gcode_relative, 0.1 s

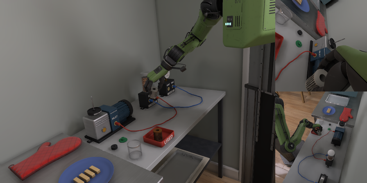R 327 -347 199, 6 -41 -91, 100 9 3, 34, tips 15 22 124, 24 71 125, 6 71 125, -10 43 56. Base. Camera 696 637 560, -26 -91 -32, -94 31 -13

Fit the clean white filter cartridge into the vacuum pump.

G91 G1 X23.8 Y-3.1 Z12.0 A1.3 B-3.3 C-2.7 S18.7
